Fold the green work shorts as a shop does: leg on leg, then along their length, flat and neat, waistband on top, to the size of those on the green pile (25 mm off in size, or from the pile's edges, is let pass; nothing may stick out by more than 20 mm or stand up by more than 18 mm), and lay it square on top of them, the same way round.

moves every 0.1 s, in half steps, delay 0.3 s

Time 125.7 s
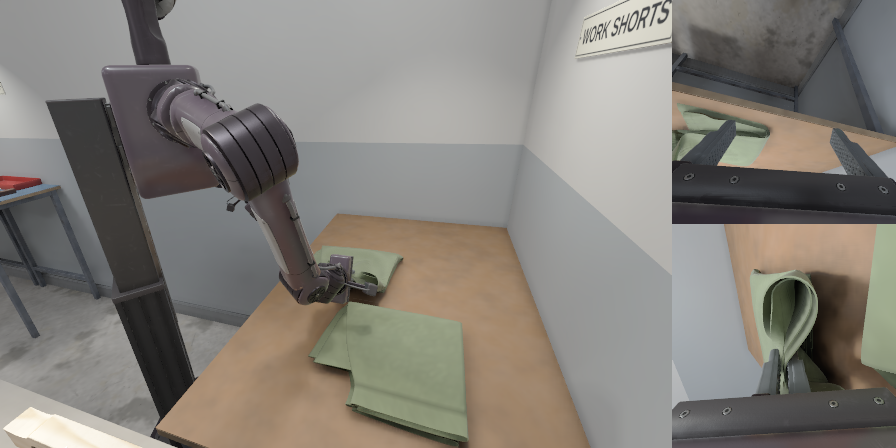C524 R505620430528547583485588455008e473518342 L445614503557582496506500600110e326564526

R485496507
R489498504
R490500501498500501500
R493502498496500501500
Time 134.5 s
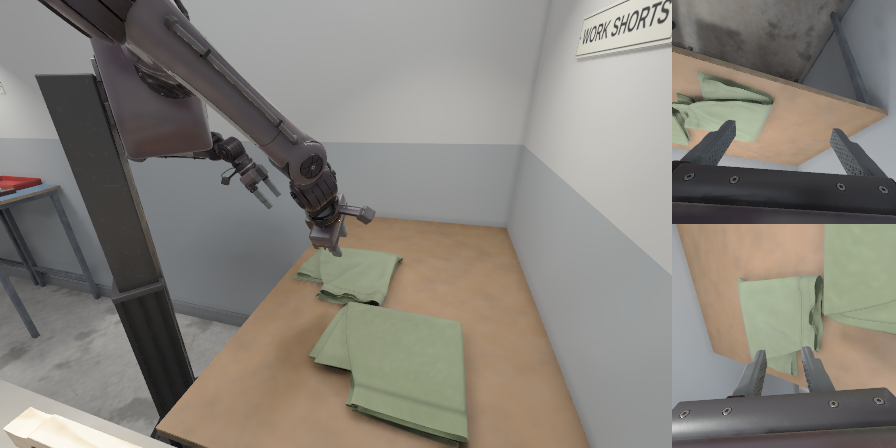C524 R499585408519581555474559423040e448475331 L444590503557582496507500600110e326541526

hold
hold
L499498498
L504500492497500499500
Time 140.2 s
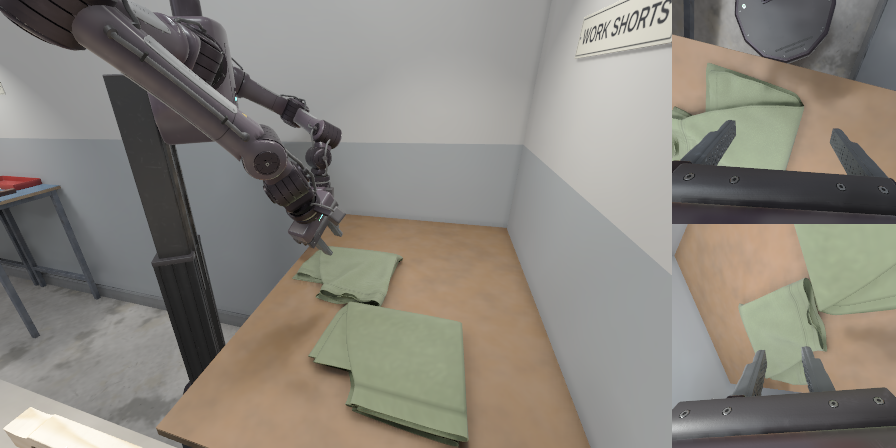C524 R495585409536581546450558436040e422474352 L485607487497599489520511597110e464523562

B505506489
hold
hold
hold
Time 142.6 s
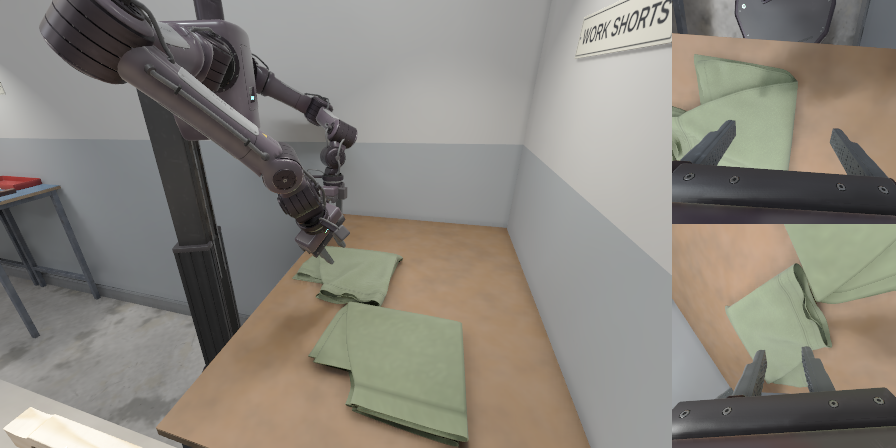C524 R497596417528584547440553440040e429484360 L494607488496599490533511594110e482523565

R520536548494486515500e589534525
R524532547492484513500e591530533
R522532547490484514500e592530541
R527528548487486513500e590524548
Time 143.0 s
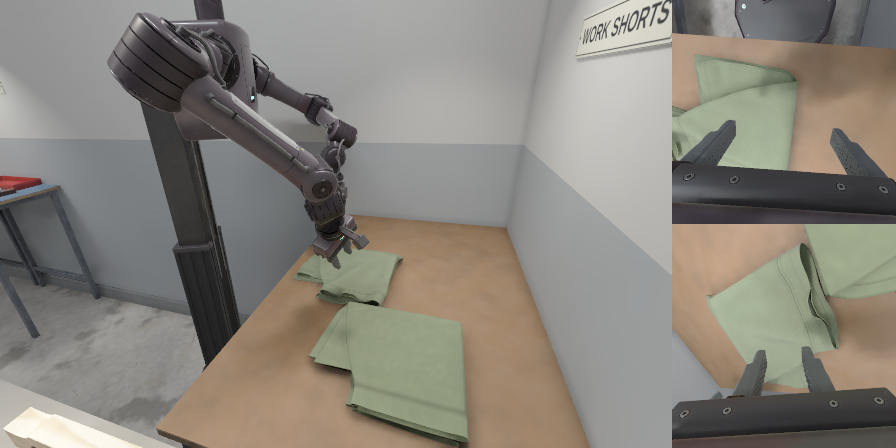C524 R501606426514587547440545434040e445493362 L494607488496599490533511594110e482523565

R529524549485486511500e589522557
R534518550484484508500e587518566
R534514550483484506500e583512571
R535508547480486504500e578508577
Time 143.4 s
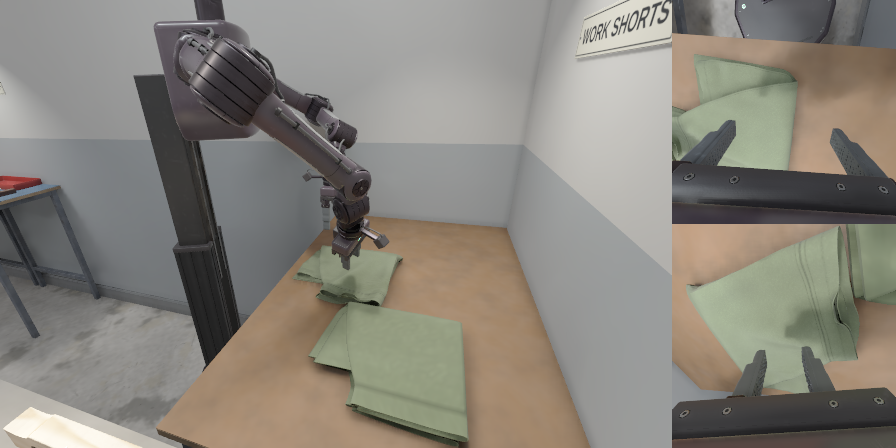C524 R507613436499591542444534424040e465499370 L494607488496599490533511594110e482523565

R537500547480488503500e571502580
R539496546479488501500e564500584
R539492546480488498500e555496583
R536486545480490498500e546492582
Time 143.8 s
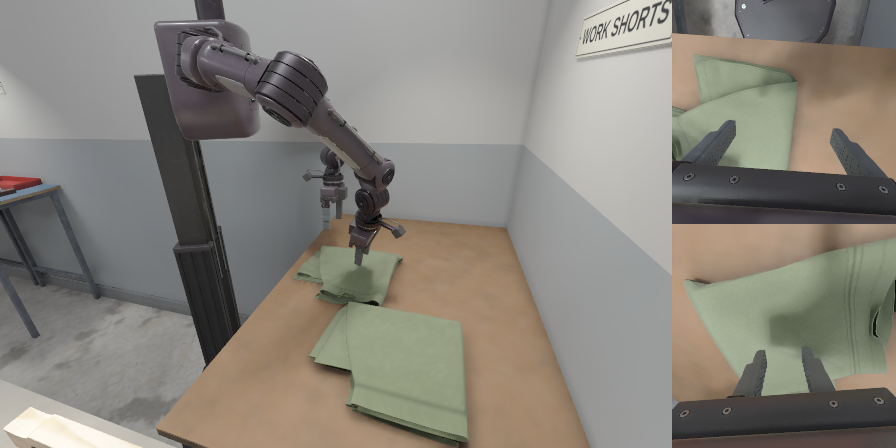C524 R515617447489595528452520414040e483502385 L494607488496599490533511594110e482523565

R533484542482492496500e542490583
R533480542484492495500
R530478539484492495500
R527478537485494492500
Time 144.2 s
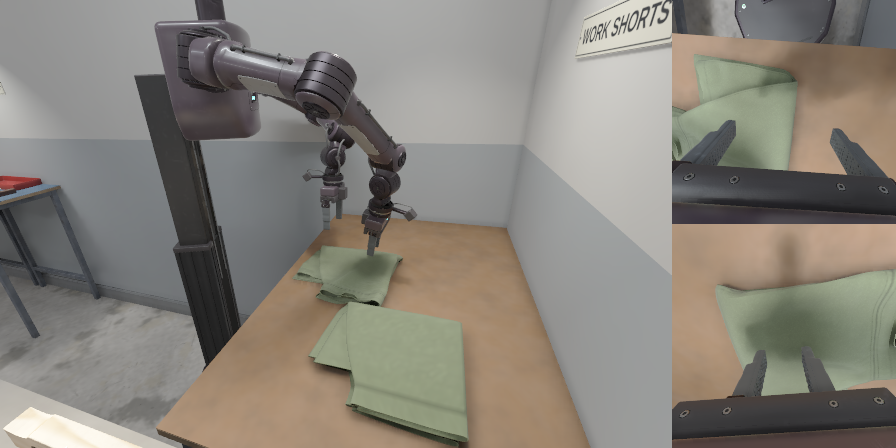C524 R524615457487598512460506409040e495501403 L494607488496599490533511594110e483523565

R523480532487496492500
R520480529487496494500e511488558
R515482525490496495500e509488552
R511484520492498496500e504492539
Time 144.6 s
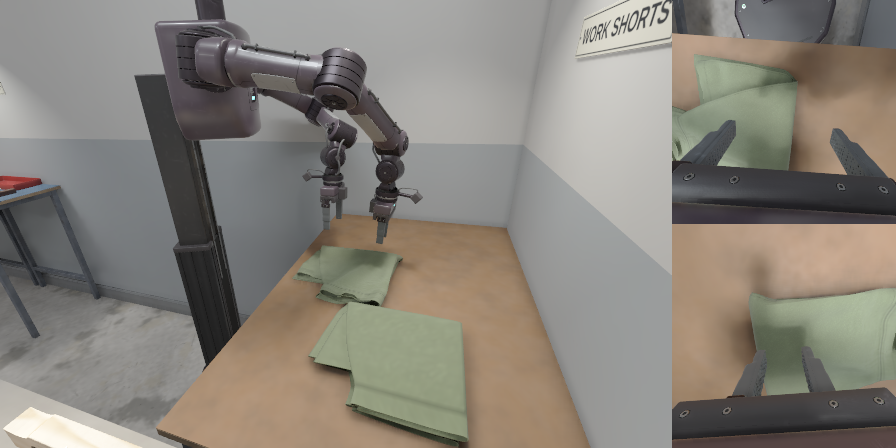C524 R532611465491600499465496406040e501498418 L494607488496599490533511594110e482523565

R506488513495498497500e503496528
R503492508497498497500
R501496504
hold
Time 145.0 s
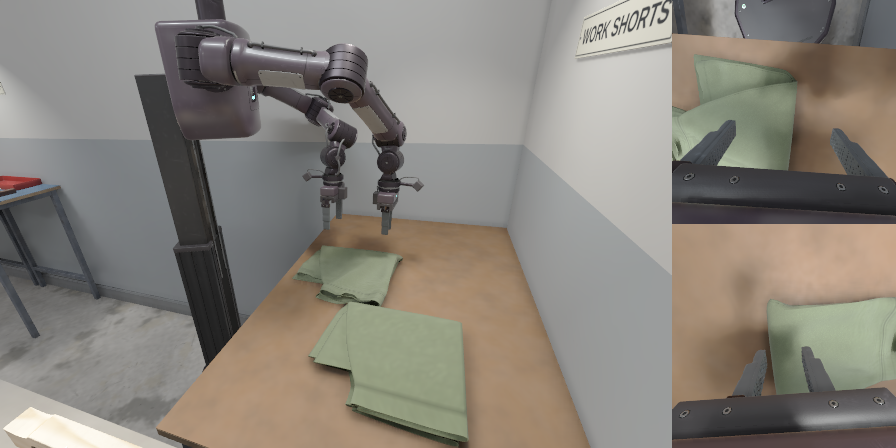C524 R536608471495600491467490406040e503496428 L494607488496599490533511594110e482523565

hold
hold
hold
R496498499
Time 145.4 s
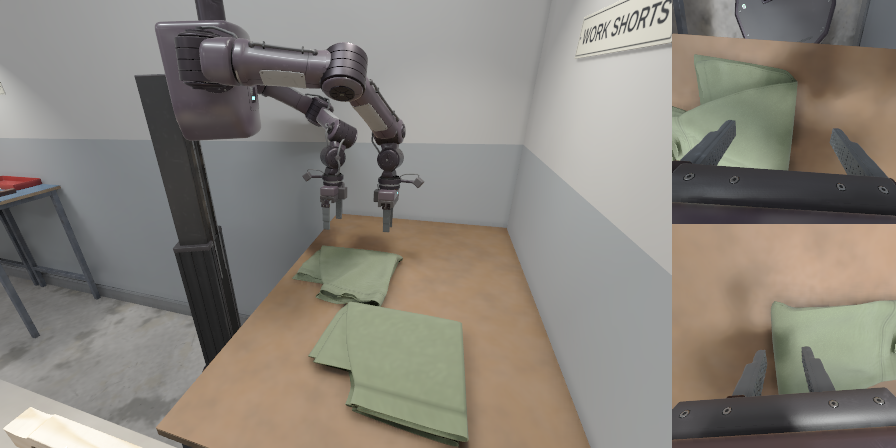C524 R537607472497599490468489406040e503495429 L494607488496599490533511594110e483523565

hold
R497498499
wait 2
L498500501500500500494
R496506499 L498506501
R496514499500500500503 L496512499500500500493e505492496
R497518499 L496516499
R497518499500500500504 L497520499500500500493
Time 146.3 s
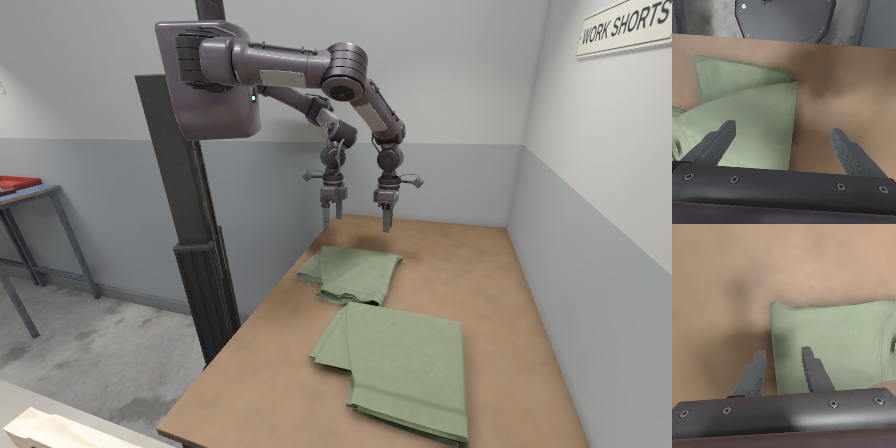C524 R537607472497599490468489406040e503495429 L494607488496599490533511594110e483523565

R497520499 L497522499
R497522499500500500507 L496522499499500498493
R496524499 L495524497
R496524499 L496526499500498500493
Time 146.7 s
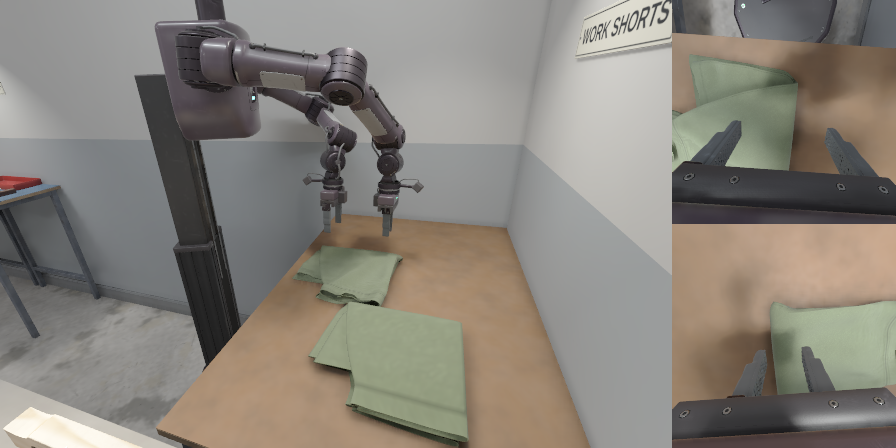C524 R536611472496599490468489406040e503497430 L493611488496599490533511594096e483523564

R496526499 L497524499
R497526499500502500504 L497526499500500500493
R498526501 L496526499
R497526499 L496526501499500498493
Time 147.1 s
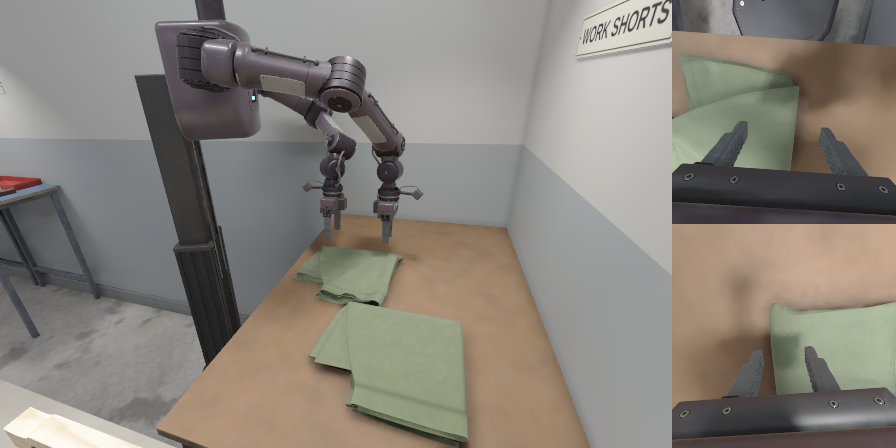C524 R536616472496599490468489406047e502501432 L493616487496599490532511594082e481526563

R497524499 L497526499
R497524499 L497526499500500500493
R498524501 L497524499
R496522499 L498522501500500500493
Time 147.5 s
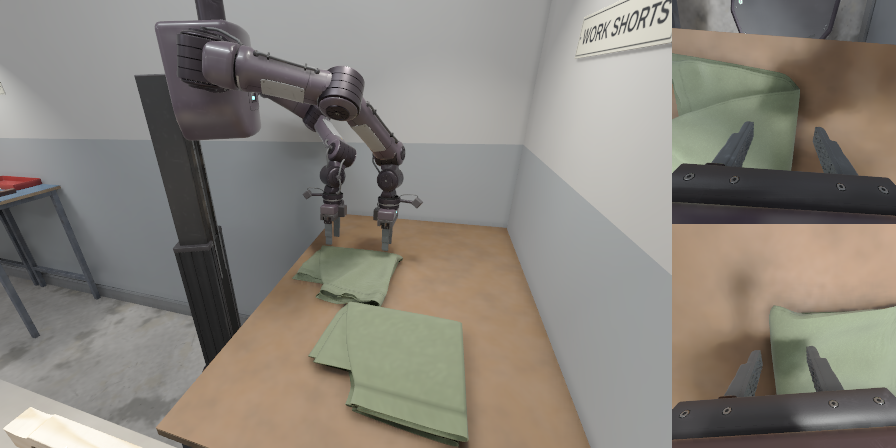C524 R536623471496599490467489406051e501506435 L493623487497599490532511594068e480528562

R497518499 L498520501
R497518499 L498518501
R498516501 L497516499
R497512499 L498512501
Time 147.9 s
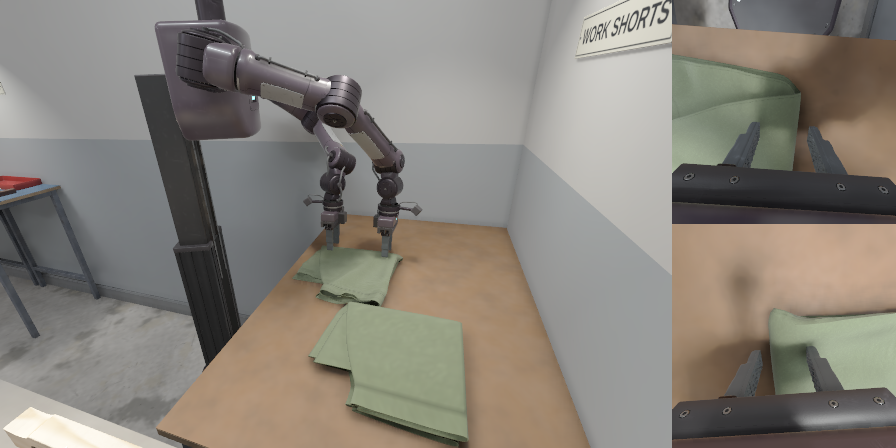C524 R536628471496599490467489406051e500510437 L493628487496599490532511594054e479530561

R496510499 L498510501
R496508501 L498510501500500500497
R496506501 L497508499
R497506499 L498504501e504496492
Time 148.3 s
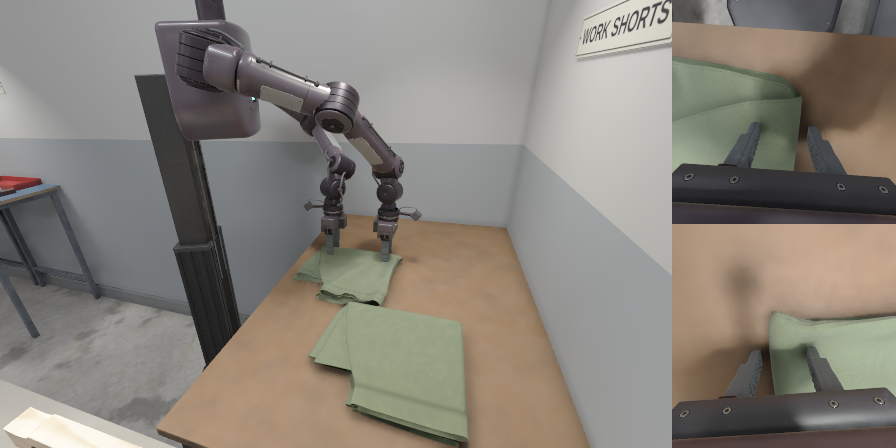C524 R536632471496599490467489406051e499513439 L493632487496599490532511594054e478532560

L498502501
hold
hold
hold
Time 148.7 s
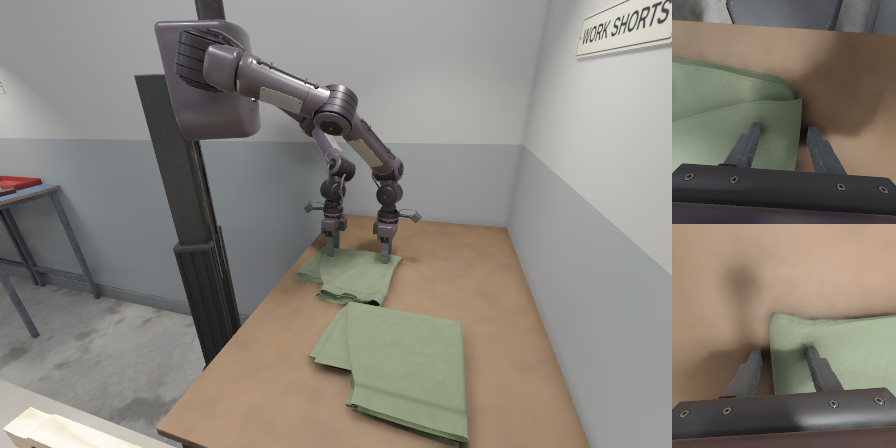C524 R536634471496599490467489406051e498514441 L493634487496599490532511594054e478532559

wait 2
R497502499502500499496 L499502503502500499496
hold
L498500501
hold
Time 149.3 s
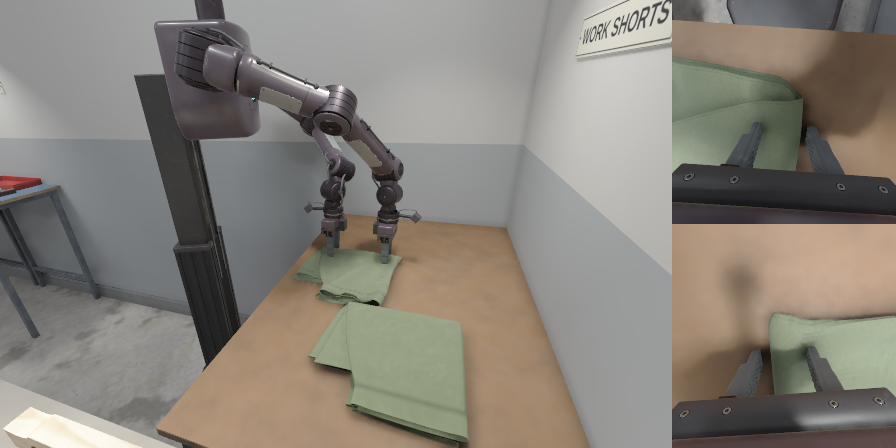C524 R536634471496599490467489406051e498514441 L493634487496599489532511594051e478532559

hold
hold
R498502501499500498496 L499502503500500500496
R497502499 L498502501
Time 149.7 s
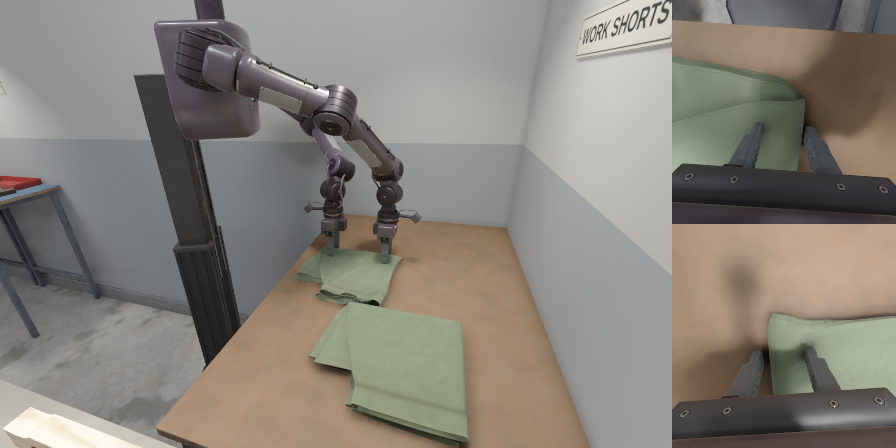C524 R536634471496599490467489406048e498514441 L493634486496599490533511594047e478532558

R497502497500500500495 L498502501498498501495
R497502497498500501500 L497502499
R497502497498500501495 L497502499500500500495
R496502495 L497502499498500501500
